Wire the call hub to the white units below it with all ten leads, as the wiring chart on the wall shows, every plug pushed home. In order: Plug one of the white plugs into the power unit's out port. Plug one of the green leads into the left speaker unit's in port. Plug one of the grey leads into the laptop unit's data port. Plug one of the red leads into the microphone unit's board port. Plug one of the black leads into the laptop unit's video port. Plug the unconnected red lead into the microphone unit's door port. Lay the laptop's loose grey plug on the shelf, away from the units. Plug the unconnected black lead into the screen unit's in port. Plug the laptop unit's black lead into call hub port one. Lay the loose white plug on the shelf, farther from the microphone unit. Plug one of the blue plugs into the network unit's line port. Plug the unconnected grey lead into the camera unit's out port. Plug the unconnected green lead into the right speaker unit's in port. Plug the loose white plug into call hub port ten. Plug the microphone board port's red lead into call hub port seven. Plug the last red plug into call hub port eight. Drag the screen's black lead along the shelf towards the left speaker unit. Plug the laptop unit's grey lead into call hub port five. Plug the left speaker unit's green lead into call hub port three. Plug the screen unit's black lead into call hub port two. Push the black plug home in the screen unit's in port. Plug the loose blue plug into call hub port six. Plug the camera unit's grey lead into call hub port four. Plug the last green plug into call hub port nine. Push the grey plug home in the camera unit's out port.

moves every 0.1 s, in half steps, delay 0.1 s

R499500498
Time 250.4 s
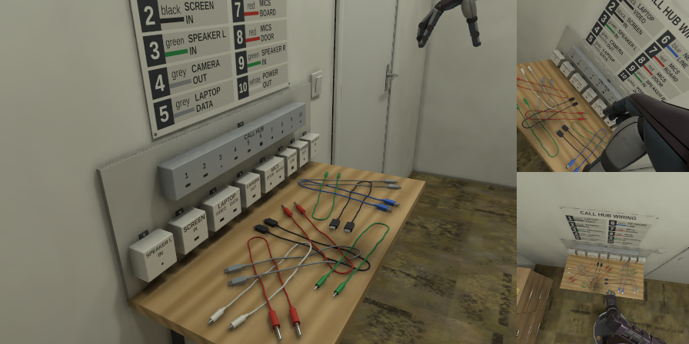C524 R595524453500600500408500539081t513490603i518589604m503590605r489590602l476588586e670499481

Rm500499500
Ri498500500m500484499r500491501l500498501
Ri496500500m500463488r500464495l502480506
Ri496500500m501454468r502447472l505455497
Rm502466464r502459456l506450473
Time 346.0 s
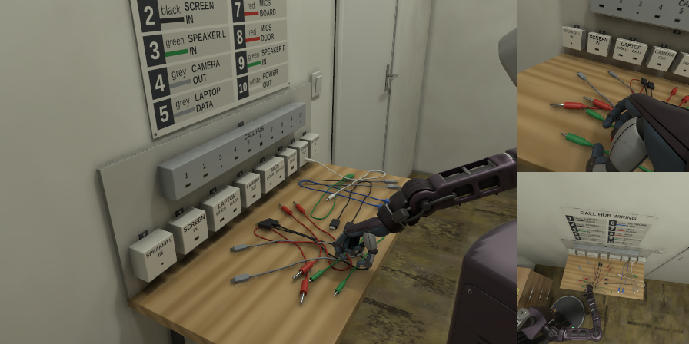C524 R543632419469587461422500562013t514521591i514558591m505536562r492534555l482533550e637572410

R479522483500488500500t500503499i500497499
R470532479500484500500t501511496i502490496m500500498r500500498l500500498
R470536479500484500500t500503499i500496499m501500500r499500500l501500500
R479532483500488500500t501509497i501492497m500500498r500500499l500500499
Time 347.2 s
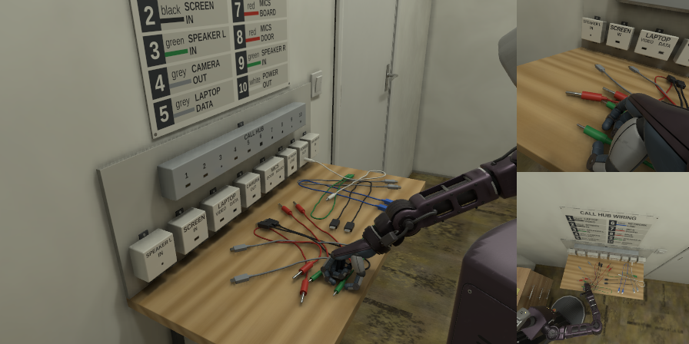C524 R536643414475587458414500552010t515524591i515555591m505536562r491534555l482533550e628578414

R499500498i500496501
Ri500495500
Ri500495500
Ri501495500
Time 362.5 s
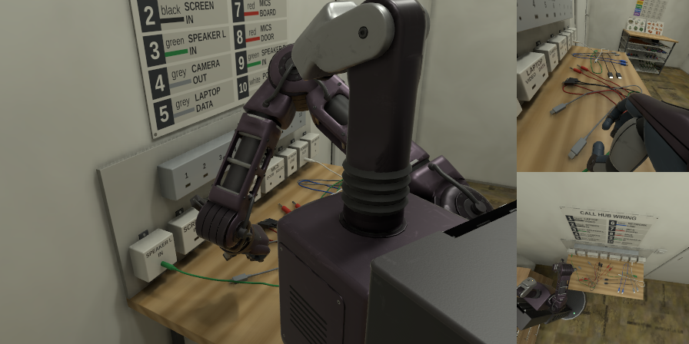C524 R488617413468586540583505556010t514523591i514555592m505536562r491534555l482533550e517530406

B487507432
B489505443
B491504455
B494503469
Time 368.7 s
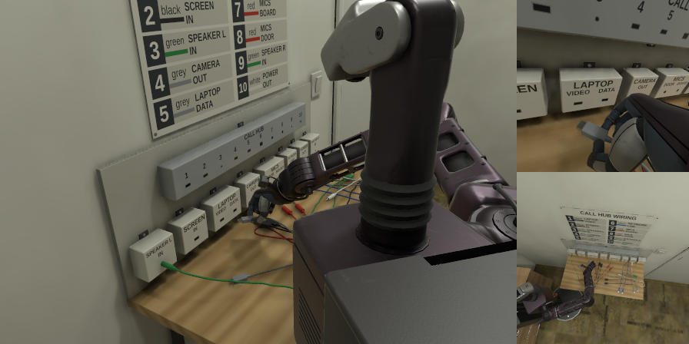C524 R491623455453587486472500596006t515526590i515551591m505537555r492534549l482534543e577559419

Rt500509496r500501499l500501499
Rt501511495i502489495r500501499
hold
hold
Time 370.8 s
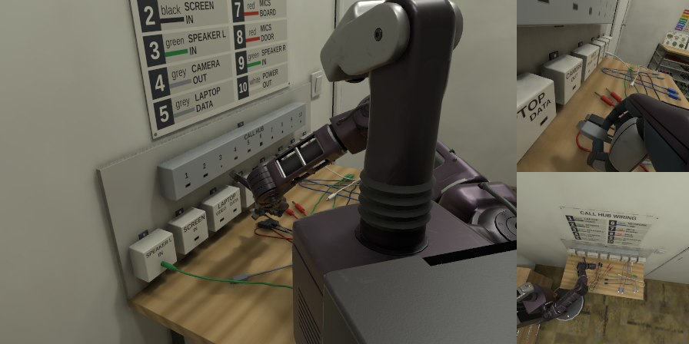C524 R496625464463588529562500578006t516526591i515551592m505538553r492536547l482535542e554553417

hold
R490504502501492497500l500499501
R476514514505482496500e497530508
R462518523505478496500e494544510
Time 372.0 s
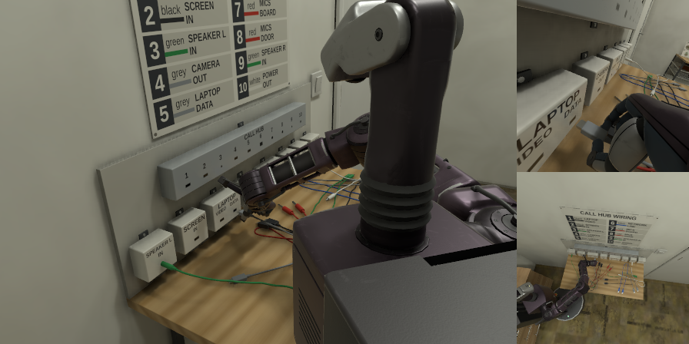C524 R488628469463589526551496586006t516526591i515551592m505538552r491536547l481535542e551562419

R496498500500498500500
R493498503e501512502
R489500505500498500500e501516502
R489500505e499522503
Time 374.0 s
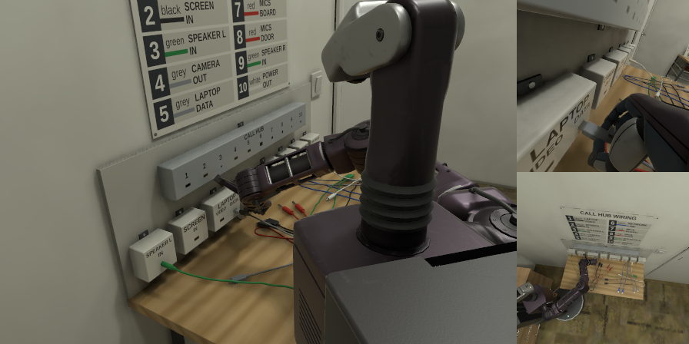C524 R485628471462589525550496587005t515526590i515551592m505538553r491536547l481535542e550566419

R490498502499498498500
R483496506497500495500
R476496509496502497500
R473498508498504501500
R476500505498502501500
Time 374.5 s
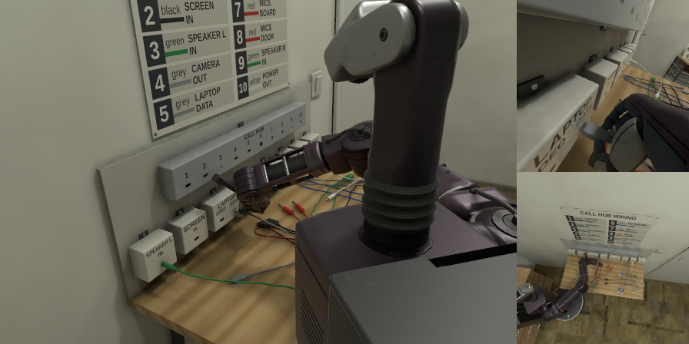C524 R485628472464590524550496586006t514526590i515551592m505538553r491536547l481535542e547567418

hold
hold
R489500501t503518490i504482489
R493500499t501507497i501493497
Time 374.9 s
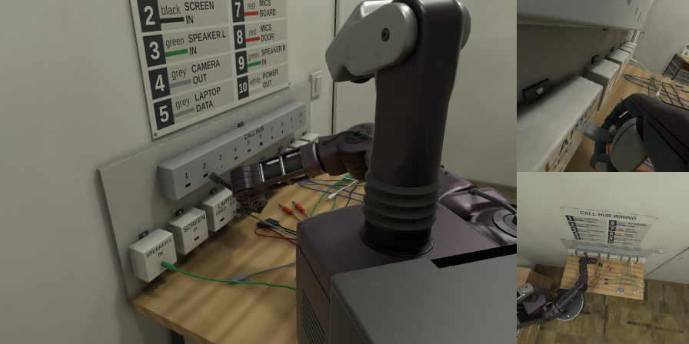C524 R483628472465590524552497586006t513526590i515551592m505538553r491536547l481535542e545567418

R497500499500500500500t500499500i500501500
R498500496t500496500i500503500
Rt500494501i499505500
R503498496t500494500i499506499m500499504r500499503l501499503
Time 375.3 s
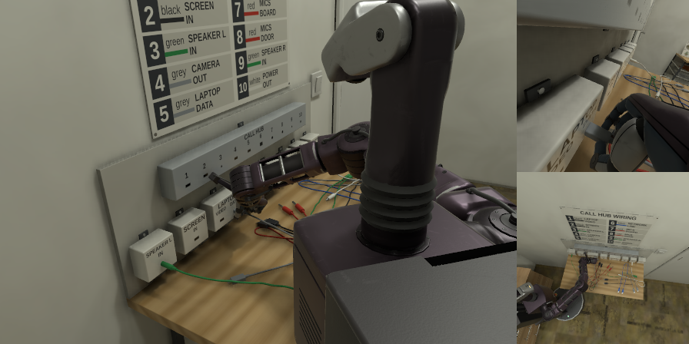C524 R483628472464590524552497586007t512526590i515553592m505538553r491536547l481535542e546567418

R513490490t501497500m500498506
R526482481t501500500i500502500m500499507r501498505l501499505
R540472472t501501500m500500505r500499502l500499502
R552468464m500501503r500498503l500500501
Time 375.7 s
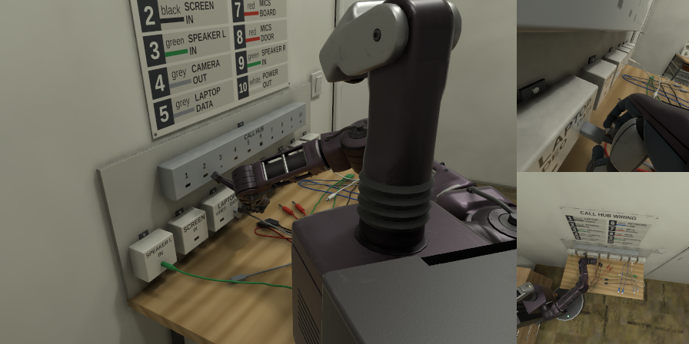C524 R485627471464590524551497586015t513520591i514559591m505536558r491535549l482534545e549564419

R559462461m500501502r500499503l500500501
R556462460l500500502e560448496
R546470467e542448491
R533478476r500500501e529460491
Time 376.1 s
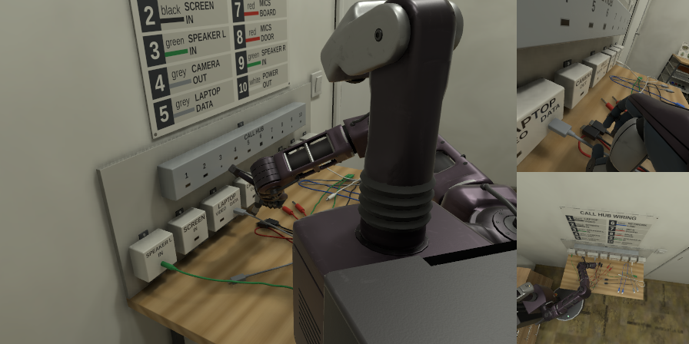C524 R497619463464590525552497586015t514521591i514559592m505537562r492533554l481533548e562556419

R517488485r500500501l501500501e517478494
hold
hold
Rl500500501
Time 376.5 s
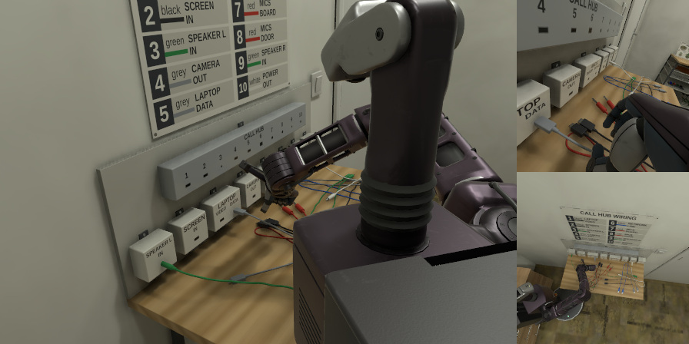C524 R501616460464590524552497586015t514521590i514559592m505537562r492533555l482533549e565550418

hold
R501500502500502500500
R510508522501508502500
R529522557501522506500
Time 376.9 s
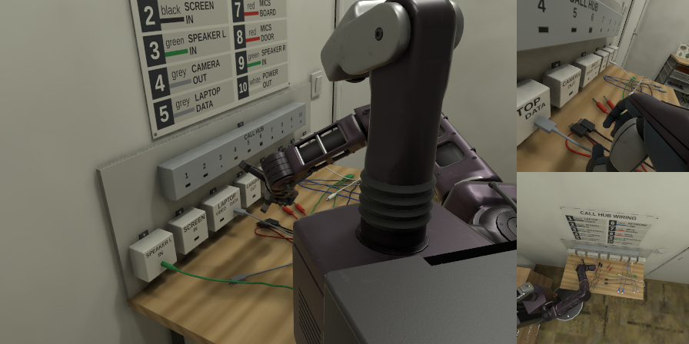C524 R501616460464590524552498586015t514521590i514559592m505537562r492533555l482533550e565551418

R556538589502536508500
R581550605502544510500e522564514
R601556605503546507500e524570513
R602554584504542503500e520562508
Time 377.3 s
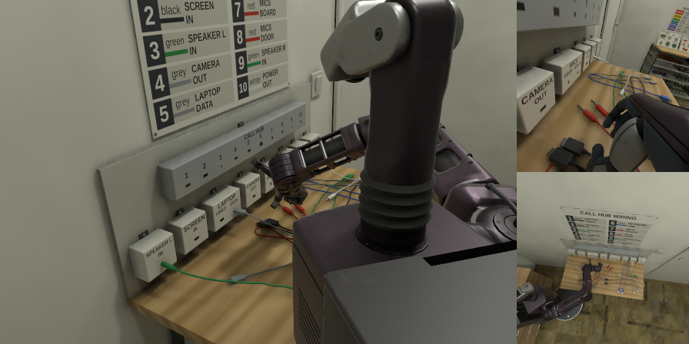C524 R512623477466588532569500573015t514521590i514559592m505537562r492533555l482533550e567559420

R579538555504530500500
R541520525504516500500
R512504507
hold
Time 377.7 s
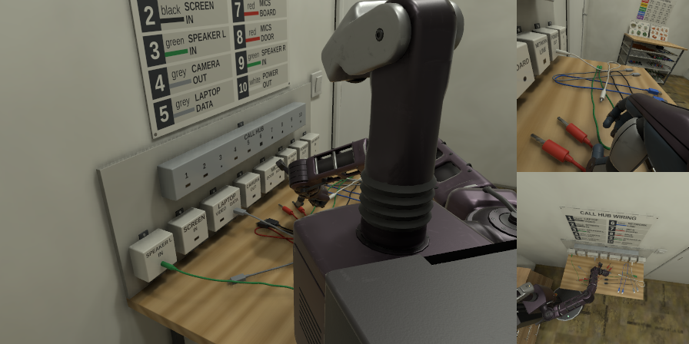C524 R528632490472587540583500556015t514521590i514559592m505537562r492533555l482533550e570568421

hold
R499500498t500499500
R497506508499492498500
R493516519498482496500
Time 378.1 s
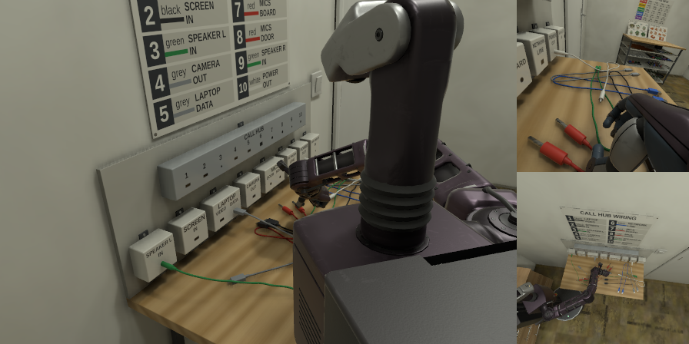C524 R528632490472587541583500556015t514521590i514559592m505537562r492533555l482533550e570568421

R491524527496474497500
R490526529496470497500
R491524528499470498500
R491520524499474498500
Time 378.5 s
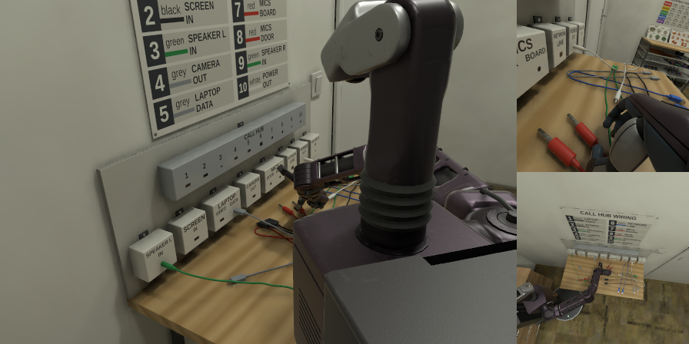C524 R526637496468589533571500570016t514520590i514559592m505537562r492533555l482533550e570572421

R495512513
hold
hold
hold
hold
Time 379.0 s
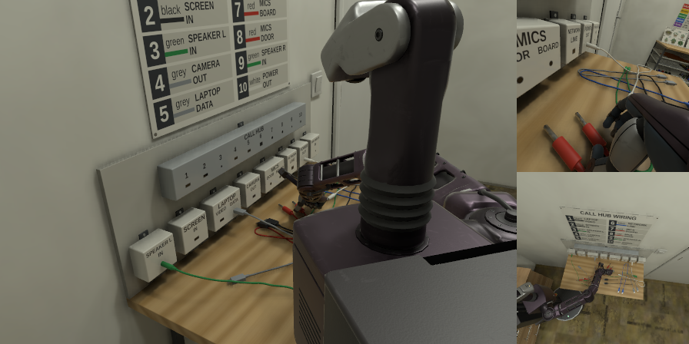C524 R526639498465589530565500576016t514520590i514559592m505537562r492533555l482533550e569575421

R499502498500498500500
R497506499
R498508501
R497510499
R499510498
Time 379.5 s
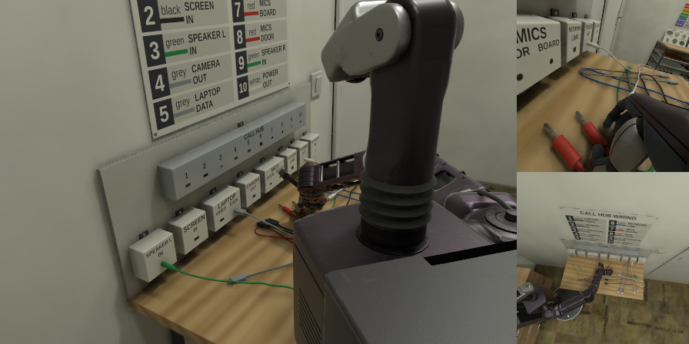C524 R526641499465589529564500576016t514520590i514559592m505537562r492533555l482533550e569576421

R499510498
R498508501
hold
hold
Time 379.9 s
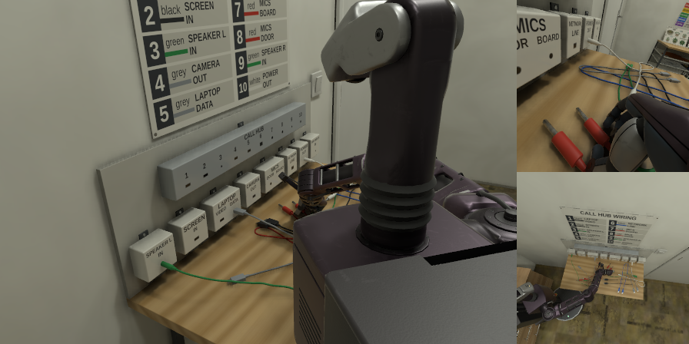C524 R526643499465589529564500576016t514520590i514559592m505537562r492533555l482533550e568578421

Ri500501500
hold
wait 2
Ri499501500
Rt501505500i500495500
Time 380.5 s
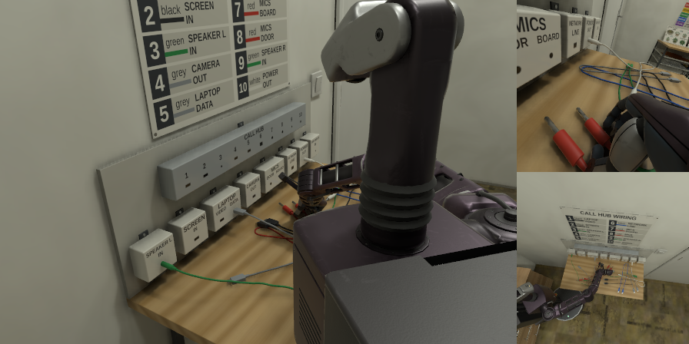C524 R526643499465589529564500576016t514520590i514559591m505537562r492533555l482533550e568578421

hold
hold
Ri501495500
Rt500502500i501495500
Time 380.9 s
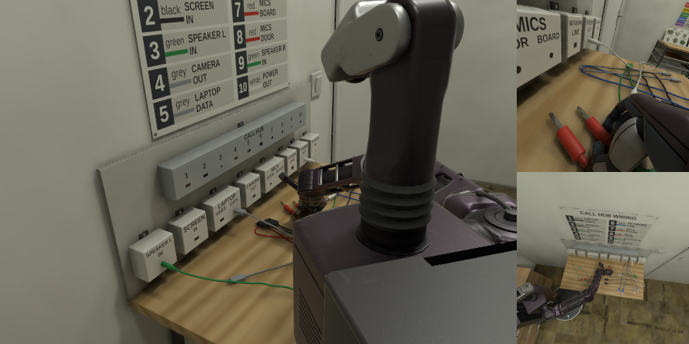C524 R526643499465589529564500577010t515524591i515555592m505537562r492533555l482533550e568578421

Rt500502500i501495500
Rt500506497i501493496m500500499l500500499
Rt502515493i503486491m500500497r500500498l500500498
Rt502520489i504482487l501500498
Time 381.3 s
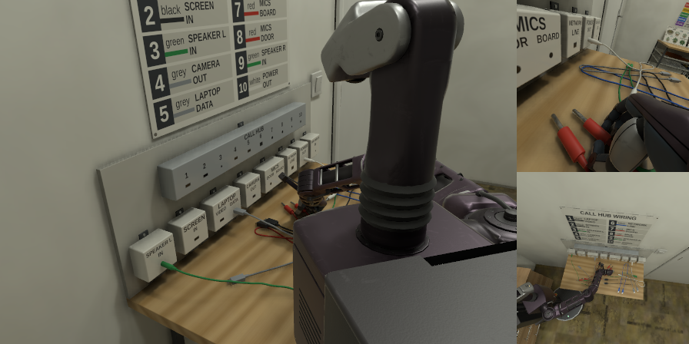C524 R526643499465589529564500576007t515525590i515551592m505537562r492533555l482533550e568578421

Rt502515492i503486491m500500497r500500497l501501498
R500494491t501512495i502488494m500500497l501501498
R507490477t501509497i502490495r500500498
R512478465m500500497r500500498l500500498
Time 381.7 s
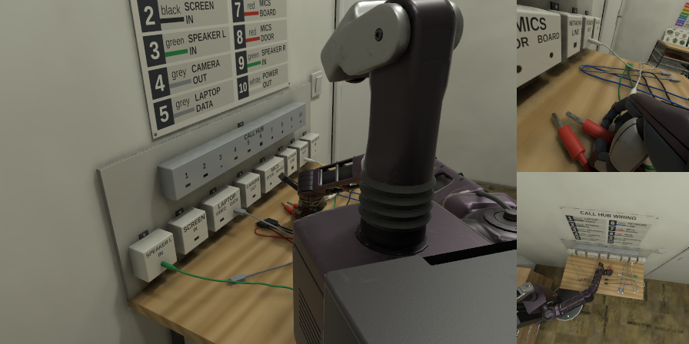C524 R526643498465589529564500576003t514528589i518550591m505537557r492533552l482534547e568578421

R516458459501498497500t503509496i499489493r500500498
R513440463t503512495i501486492m500500498r500500498l500500498
R507424477t504515493i503484490m500500498r500500498
R500420491498500501500t504517491i504483489r500501498l500500498
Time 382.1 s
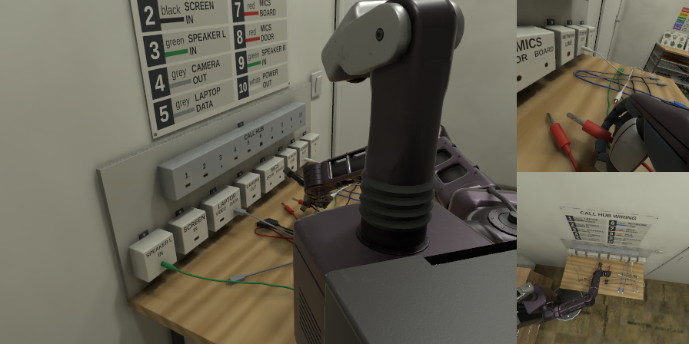C524 R529634491465589530564499577003t514527589i516549591m505537555r492533550l482534545e576570421

R496432497m500501498
R496454497t503513494i503487492r500501499l500501498
R499476498t502509497i502491495r500501499
hold
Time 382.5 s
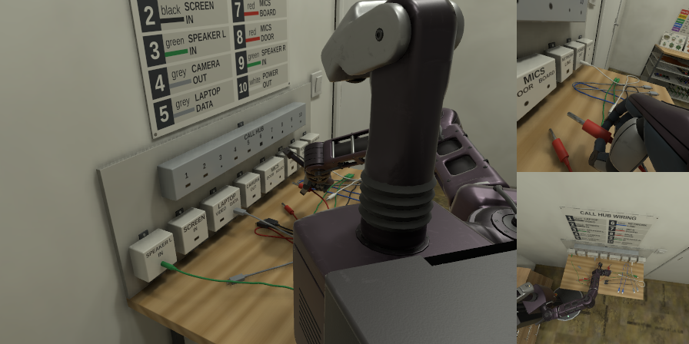C524 R528622491465589529564500577004t515527589i515549591m505538552r492534548l482535543e579562420

R499498498i502490494r500501499
hold
hold
hold
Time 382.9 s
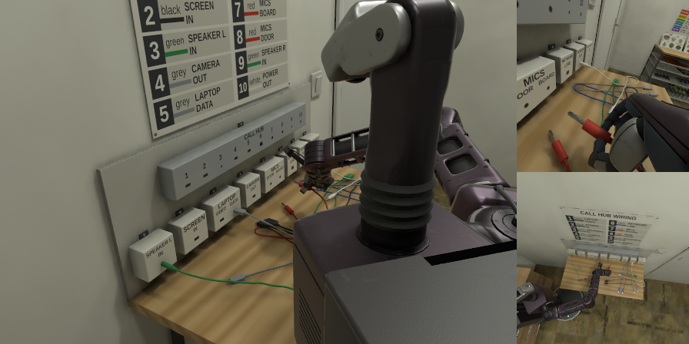C524 R529622491465589529564500577005t515527590i515549591m505538552r492535547l482535542e579562419

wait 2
R505502497500494500500
R513506498497488499500
R522510505497480499500
R525510510498476501500
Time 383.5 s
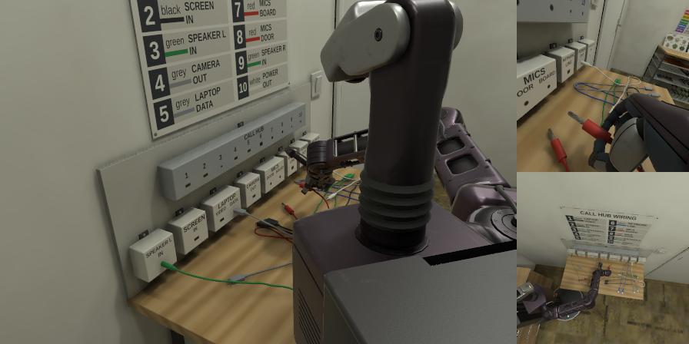C524 R530622491464589527561500579005t515527590i515549591m505538552r492535547l482535542e581562419

R523508511500478500500
R517504507502482499500
R508500503
hold
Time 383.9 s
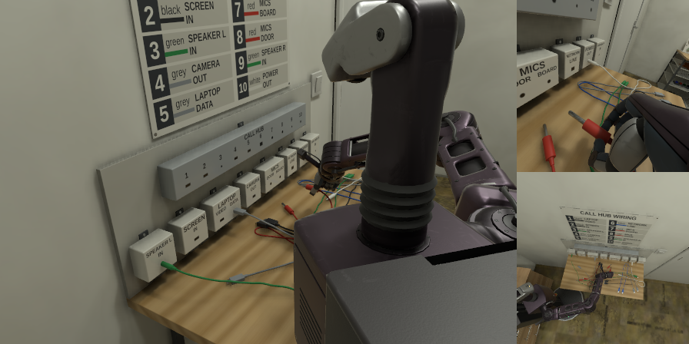C524 R534624493461590521548501587005t515527590i515549591m505538552r492535547l482535542e587564418

hold
hold
hold
B504500500
B516499501
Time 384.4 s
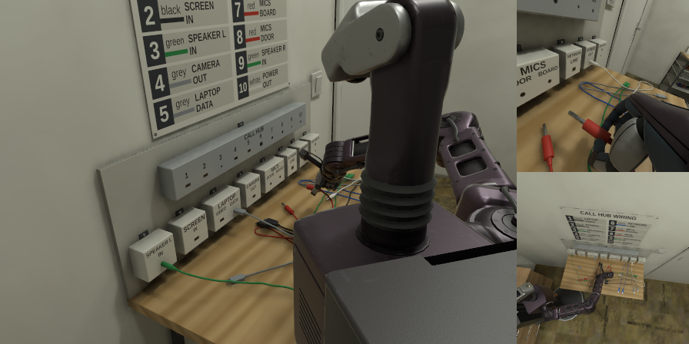C524 R535624493461590521547500588005t515527590i515549591m505538552r492535547l482535542e587564418

B530498501
B539497502
B537497502
B526498501
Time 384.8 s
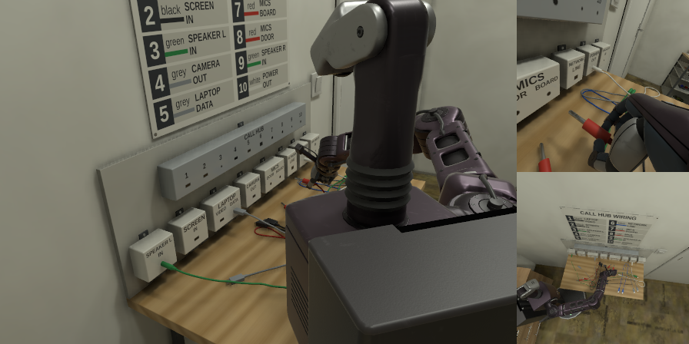C524 R532625505460590521547500588005t515526590i515549591m505538552r492535547l482535542e586564428

hold
hold
hold
hold
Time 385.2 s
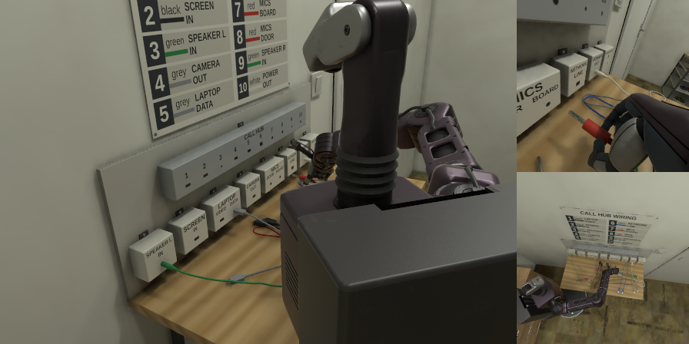C524 R532624509460589521547500588005t515526590i515549591m505538552r492535547l482535542e585563435

R498506505
hold
hold
hold
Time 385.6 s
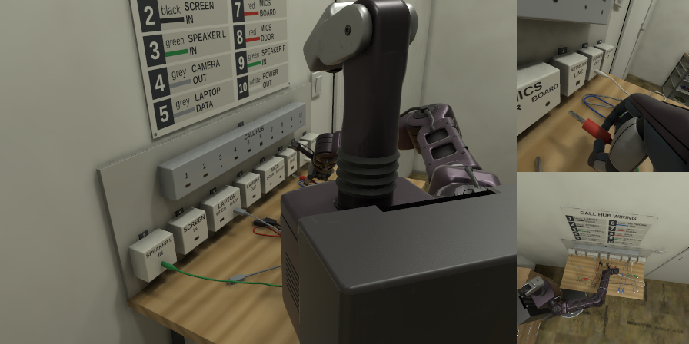C524 R532625510460590521547500588005t515526590i515549591m505538552r492535547l482535542e584564435

hold
hold
R500500500500498500500
R504500503500494500500
R511502508500488500500
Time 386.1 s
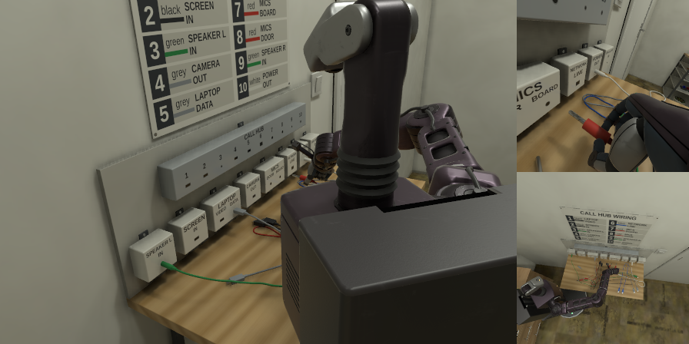C524 R532625510460590520546500589005t515526590i515549591m505538552r492535547l482535542e585564435

R512502507500488500500
R509500505502492499500e505496497
hold
hold
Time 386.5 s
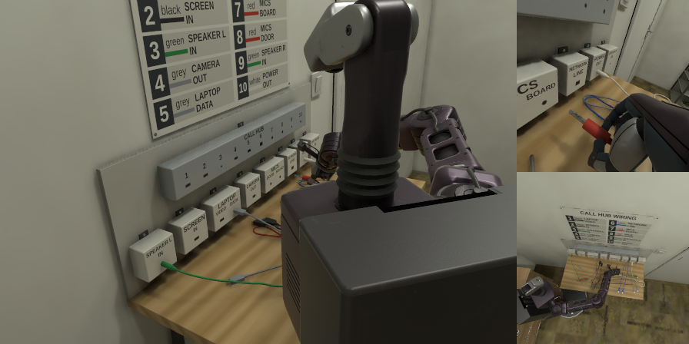C524 R534625511459590518540500591005t515526590i515549591m505538552r492535547l482535542e586564434

hold
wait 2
R496496497
hold
hold
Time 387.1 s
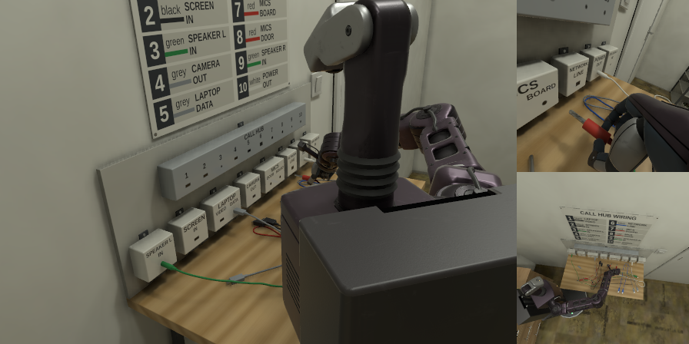C524 R534625511459590518540500592005t515526590i515549591m505538552r492535547l482535542e586564434

hold
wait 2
R483510506
R466518516499498498500
R455520521
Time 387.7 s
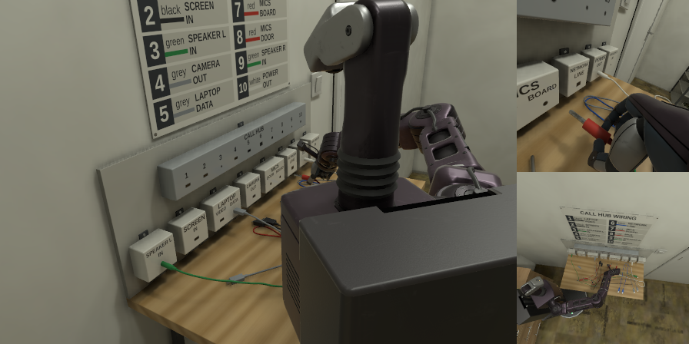C524 R533625511459590518540500592005t515526590i515549591m505538552r492535547l482535542e585564435

R456512523499498498500
R473504513
hold
R499498498
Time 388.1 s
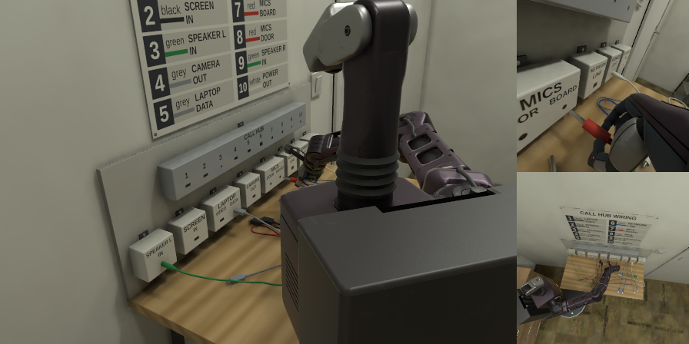C524 R525629516460590516539500592005t515526590i515549591m505538552r492535547l482535542e575568437

hold
hold
R494498501
R490498502
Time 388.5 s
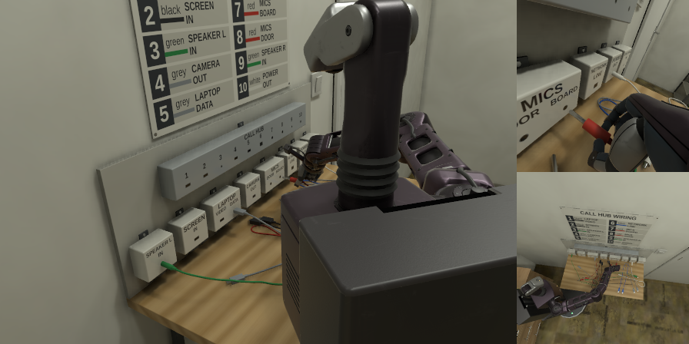C524 R525628516460590517539500592005t515526590i515549591m505538552r492535547l482535542e575568437

R489498505
R489498505
R488498503
R488498503
